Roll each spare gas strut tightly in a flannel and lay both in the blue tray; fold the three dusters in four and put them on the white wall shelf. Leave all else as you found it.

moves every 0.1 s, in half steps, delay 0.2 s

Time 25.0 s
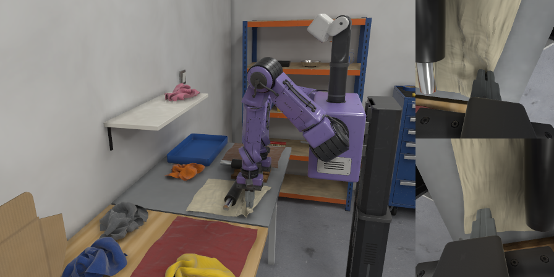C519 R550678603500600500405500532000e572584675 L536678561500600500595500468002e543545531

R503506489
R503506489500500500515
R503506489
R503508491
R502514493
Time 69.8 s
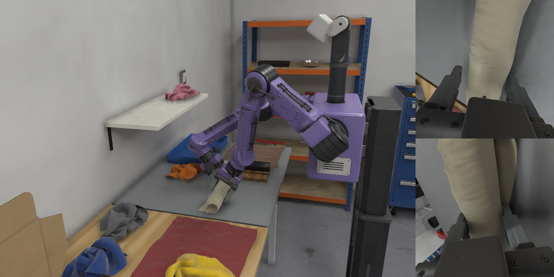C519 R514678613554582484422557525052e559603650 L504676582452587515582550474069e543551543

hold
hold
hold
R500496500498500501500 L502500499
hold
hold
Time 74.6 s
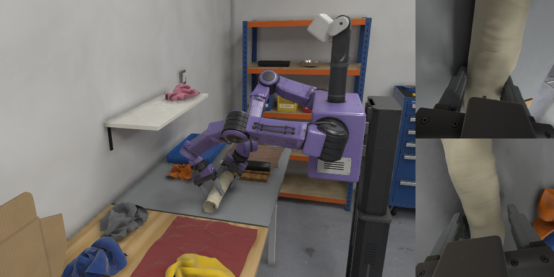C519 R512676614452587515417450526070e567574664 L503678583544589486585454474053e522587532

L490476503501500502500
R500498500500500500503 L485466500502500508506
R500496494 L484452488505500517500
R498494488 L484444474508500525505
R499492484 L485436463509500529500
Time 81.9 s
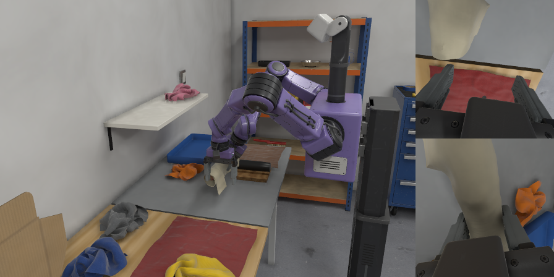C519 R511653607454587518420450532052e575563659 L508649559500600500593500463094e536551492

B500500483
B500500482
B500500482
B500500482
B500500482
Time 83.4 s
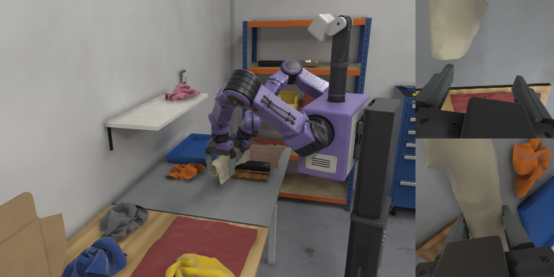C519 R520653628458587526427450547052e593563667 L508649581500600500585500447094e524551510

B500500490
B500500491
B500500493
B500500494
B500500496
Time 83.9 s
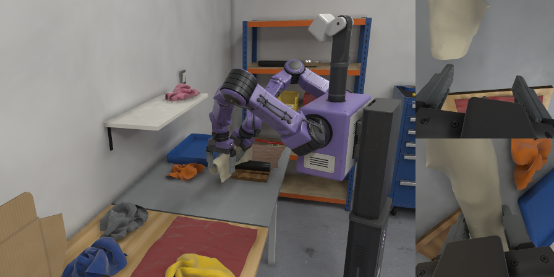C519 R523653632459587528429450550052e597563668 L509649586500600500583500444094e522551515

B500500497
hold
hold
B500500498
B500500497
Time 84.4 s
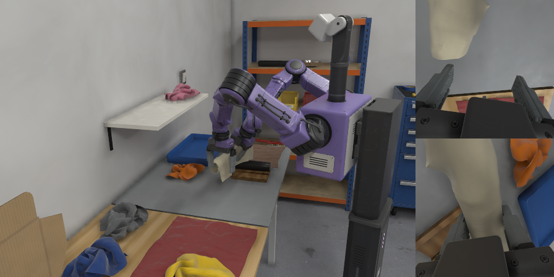C519 R524653633459587528429450550052e598563668 L509649587500600500582500443094e521551516

B500500495
B500500493
B500500491
B500500491
B500500490
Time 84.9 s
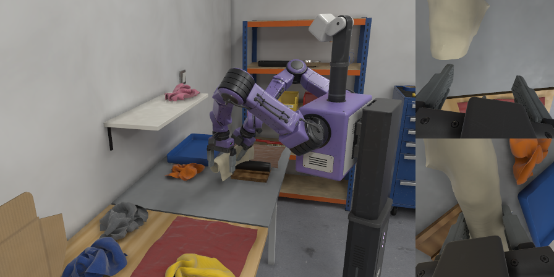C519 R525653635460587529430450552052e600563669 L510649589500600500581500441094e520551518

B500500488
B500500487
B500500486
B500500485
B500500484
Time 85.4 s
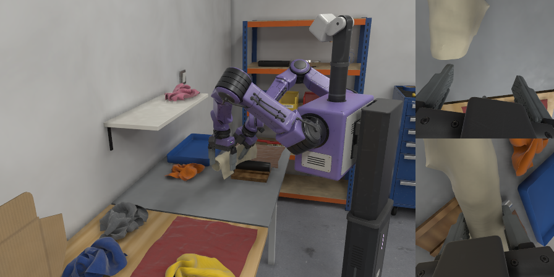C519 R528653639461587531432450554052e604563670 L511649594500600500578500438094e518551522

B500500484
B500500483
B500500482
B500500482
B500500482
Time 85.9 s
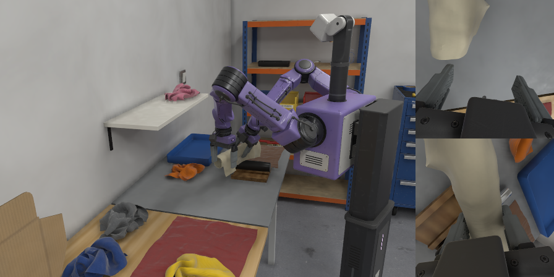C519 R532653645463587533436450558052e610563671 L512649601500600500574500433094e516551528

L502498499 B500500482
B500500482
B500500482
B500500483
B500500483
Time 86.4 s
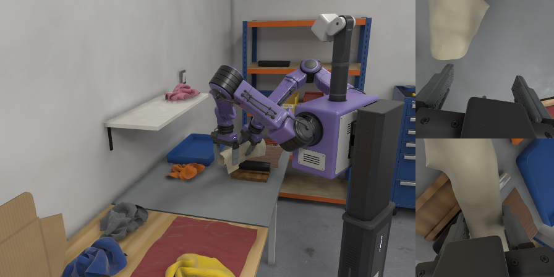C519 R538653651465587535440450563052e617563672 L515649609500600500570500428094e514551536

B500500484
B500500484
B500500485
B500500485
B500500487
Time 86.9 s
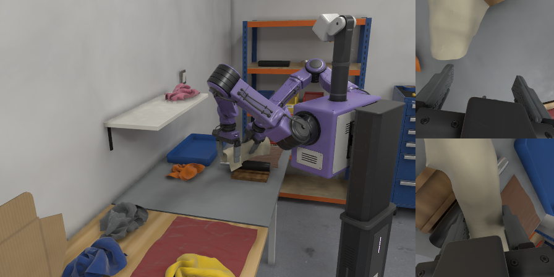C519 R543653656467587538444450566052e624563672 L518649616500600500565500424094e512551543

B500500488
B500500489
B500500490
B500500492
B500500494
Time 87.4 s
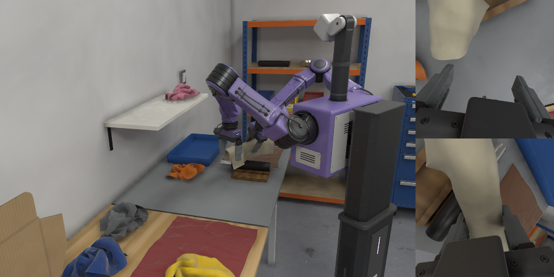C519 R547653660469587539447450569052e629563672 L520649621500600500562500421094e511551549

B500500495
B500500496
hold
B500500499
B500500498
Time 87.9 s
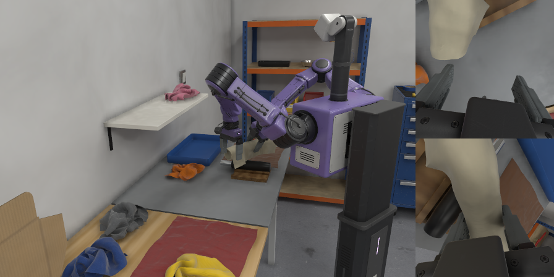C519 R549653662470587540449450570052e631563672 L521649623500600500560500420094e511551551

B500500497
B500500495
B500500492
B500500490
B500500488
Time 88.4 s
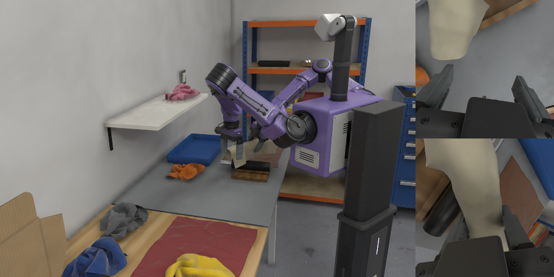C519 R550653663470587540449450570052e632563672 L522649624500600500559500419094e510551552

B500500487
B500500486
B500500485
B500500483
B500500482
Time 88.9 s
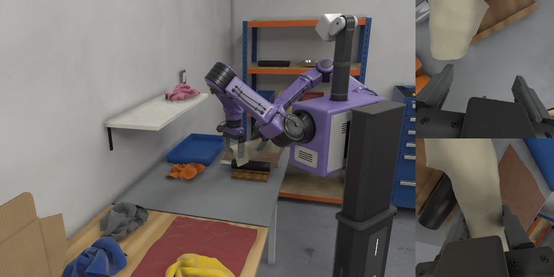C519 R555653666472587541453450573052e637563672 L525649629500600500555500417094e510551558

B500500483
B500500483
B500500483
B500500483
B500500484
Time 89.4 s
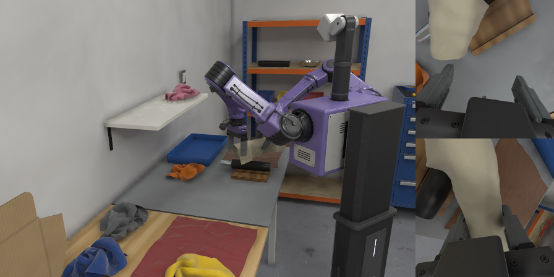C519 R562653671475587543457450576052e644563671 L529649635500600500550500413094e510551565

B500500485
B500500486
B500500487
B500500489
B500500491
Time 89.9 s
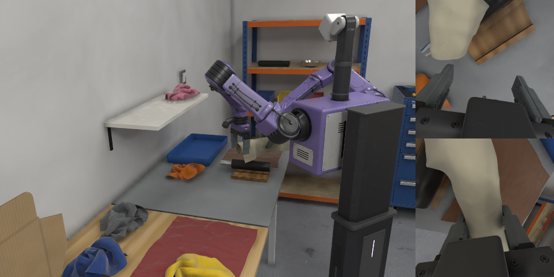C519 R568653674477587544462450578052e650563670 L533649641500600500545500411094e510551572

B500500493
B500500495
hold
hold
B500500498
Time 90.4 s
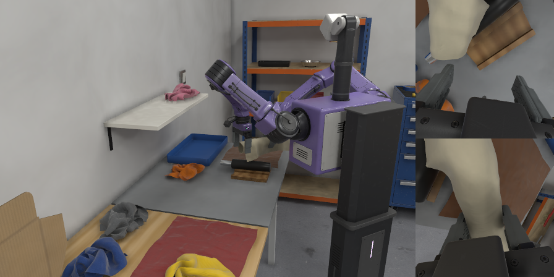C519 R571653676479587545464450579052e653563669 L535649643500600500542500409094e510551575

B500500496
B500500494
B500500492
B500500489
B500500487
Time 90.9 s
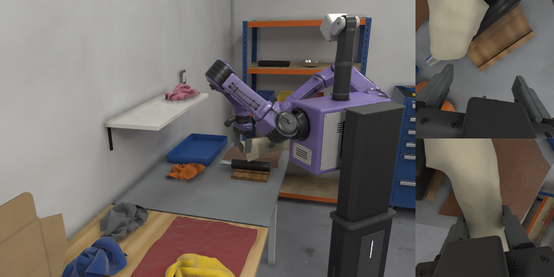C519 R572653676479587545465450579052e654563669 L536649644500600500541500409094e510551577

B500500486
B500500485
B500500484
B500500484
B500500483
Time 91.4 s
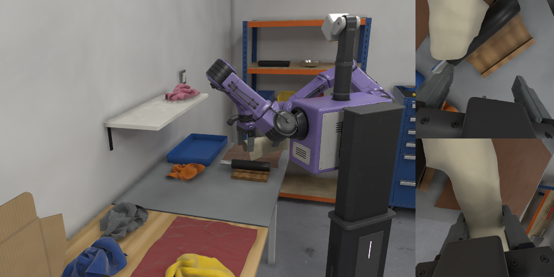C519 R577653679482587546469450581052e659563667 L540649649500600500537500407094e511551582

B500500483
B500500482
B500500483
B500500483
B500500484
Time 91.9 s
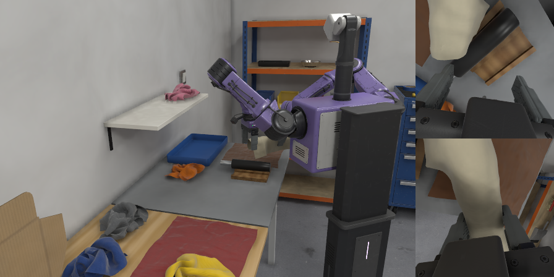C519 R585653682485587547474450583052e665563665 L546649654500600500531500405094e512551589

B500500485
B500500487
B500500489
B500500490
B500500492
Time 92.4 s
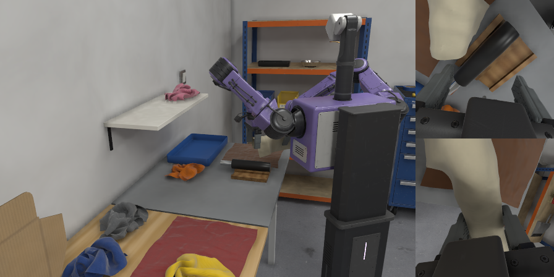C519 R591653684487587548479450584052e671563663 L551649658500600500525500403094e513551596

B500500494
B500500496
hold
B500500499
B500500498
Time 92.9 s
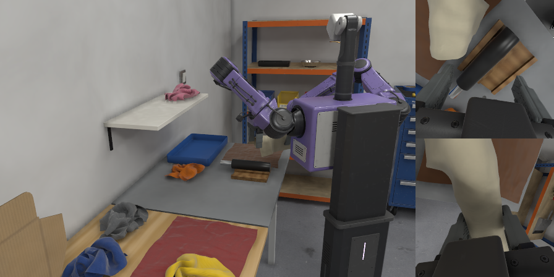C519 R594653685488587548481450585052e673563661 L553649660500600500523500403094e514551599

B500500495
B500500492
B500500490
B500500489
B500500488
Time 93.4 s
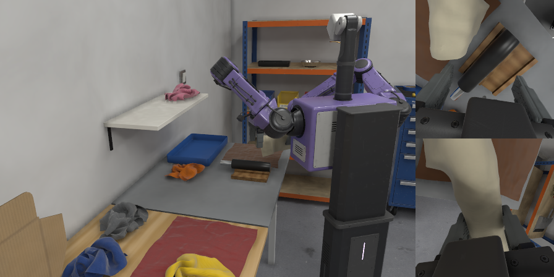C519 R596653685489587549482450585052e674563661 L554649661500600500521500402094e515551601

B500500486
B500500485
B500500484
B500500483
B500500482
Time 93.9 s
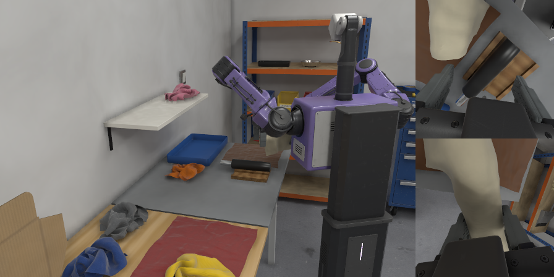C519 R602653687492587549486450586052e679563658 L559649665500600500517500401094e516551606

B500500482
B500500483
B500500483
B500500484
B500500485
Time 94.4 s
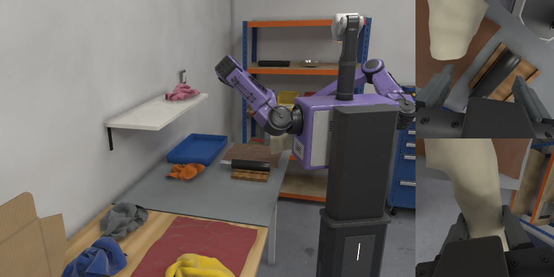C519 R610653688495587550492450586052e685563655 L566649669500600500510500401094e519551613

B500500486
B500500487
B500500489
B500500491
B500500493
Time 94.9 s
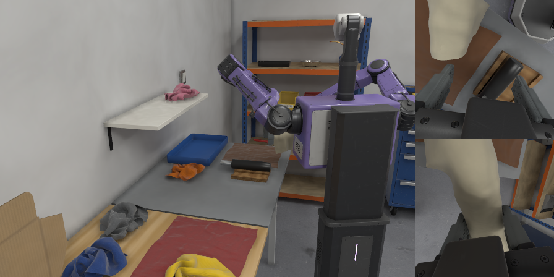C519 R616653689497587550497450587052e690563652 L571649672500600500505500400094e522551619

B500500495
B500500497
hold
B500500498
B500500496
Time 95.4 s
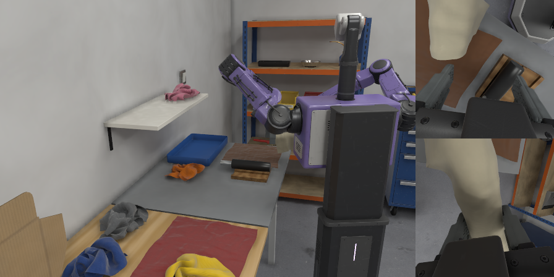C519 R619653689498587550498450587052e692563650 L573649673500600500503500400094e523551621

B500500494
B500500492
B500500490
B500500488
B500500487
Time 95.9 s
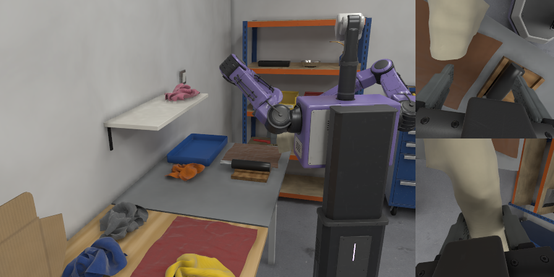C519 R621653689499587550500450587052e693563649 L575649674500600500501500400094e524551623

B500500485
B500500484
B500500483
B500500483
B500500483
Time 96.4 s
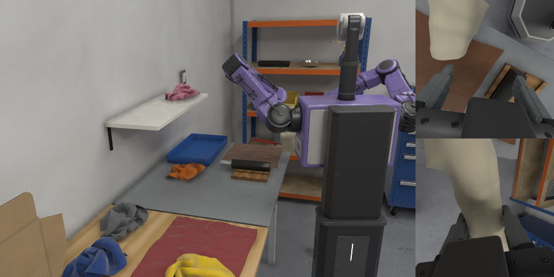C519 R628653689502587550505450587052e697563645 L581649677500600500496500400094e527551628

B500500483
B500500483
B500500483
B500500484
B500500485
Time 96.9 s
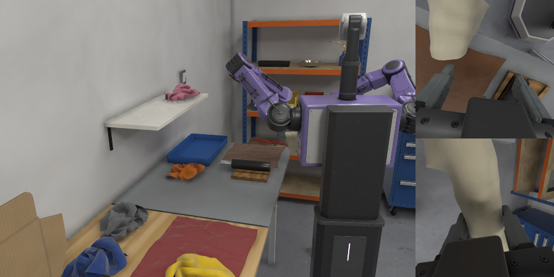C519 R635653689505587550510450586052e702563641 L588649680500600500489500401094e531551634

B500500486
B500500488
B500500490
B500500492
B500500494
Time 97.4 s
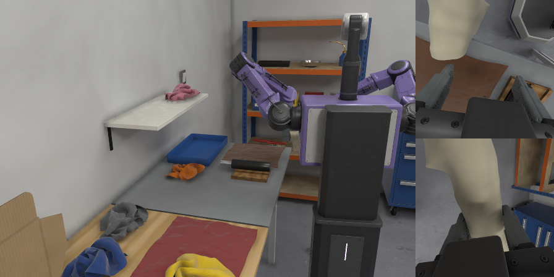C519 R642653688508587549515450585052e706563637 L594649681500600500484500401094e535551640

B500500496
hold
B500500497
B500500494
B500500490
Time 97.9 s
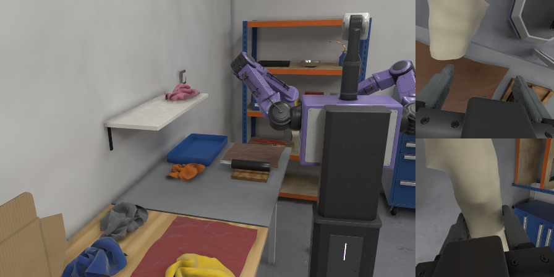C519 R644653688509587549516450585052e707563635 L596649682500600500482500402094e537551641

B500500487
B500500485
B500500486
B500500488
B500500491
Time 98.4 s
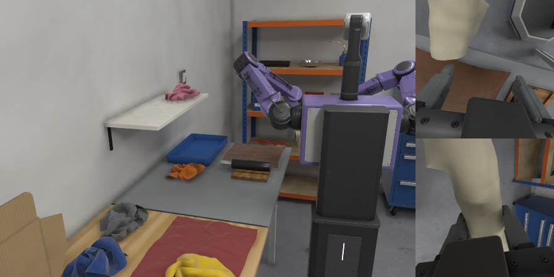C519 R649653687511587549520450584052e710563632 L601649683500600500478500402094e539551645

hold
hold
B502500501
B504500501
B505500500
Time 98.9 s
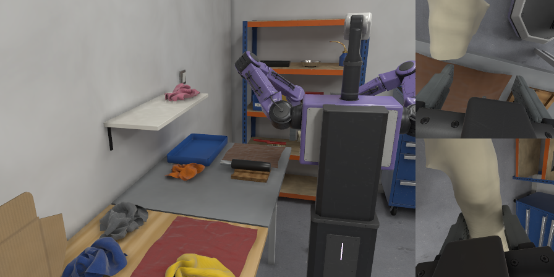C519 R652653687512587548522450584052e711563630 L604649684500600500476500403094e542551647

B506500500
B508500500
B509500500
B510500500
B510500500
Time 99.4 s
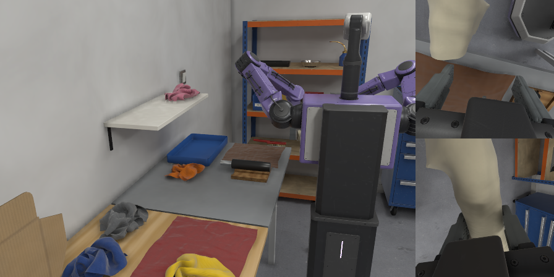C519 R652653690512587549521450584052e712563633 L604649687500600500476500403094e542551650

B511500500
B510500500
B510500500
B510500500
B509500500
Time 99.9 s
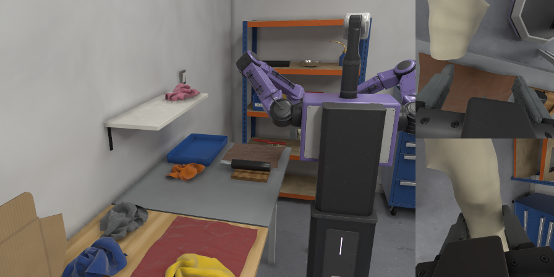C519 R654653695512587548521450584052e713563638 L606649692500600500476500403094e544551655

B508500500
B506500500
B505500500
B504500500
hold
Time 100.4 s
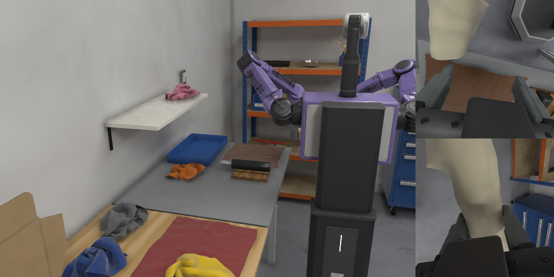C519 R655653700512587548521450584052e715563642 L607649696500600500476500403094e545551659

hold
B501500500
B503500500
B505500500
B506500500
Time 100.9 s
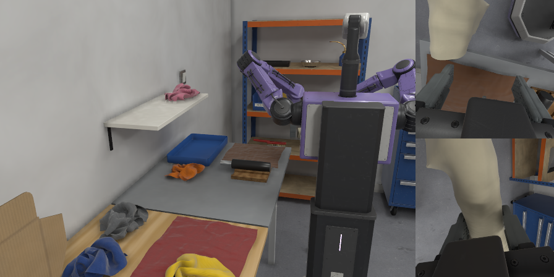C519 R655653700512587548521450584052e715563643 L607649697500600500476500403094e545551661

B507500500
B509500500
B510500500
B510500500
B510500500
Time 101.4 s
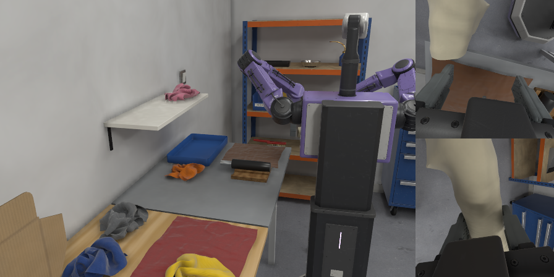C519 R656653704512587549521450584052e716563647 L608649701500600500476500403094e546551664

B510500500
B510500500
B510500500
B509500500
B508500500
